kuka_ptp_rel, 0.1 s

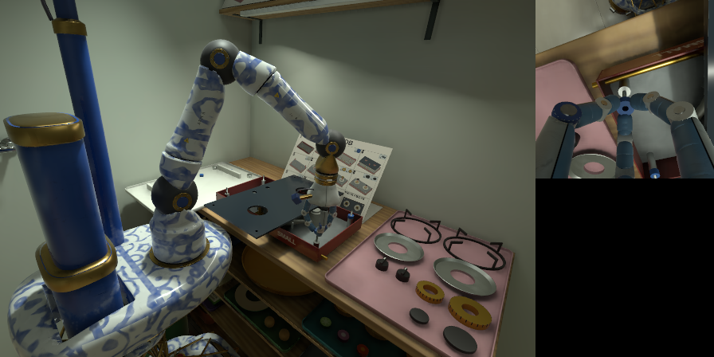R joints 9 17 -35 116 13 51 -93, 362 -246 100, 0 1 -100, 74 67 1, 14, tips 0 -15 146, 14 7 146, -12 7 146. Torso joints 477. Base. Camera -229 -592 527, 67 63 -38, 70 -72 4

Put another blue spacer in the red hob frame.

PTP_REL {A1 0.10, A2 0.16, A3 0.07, A4 0.07, A5 0.13, A6 -0.19, A7 -0.13}
GRIP(0.4)
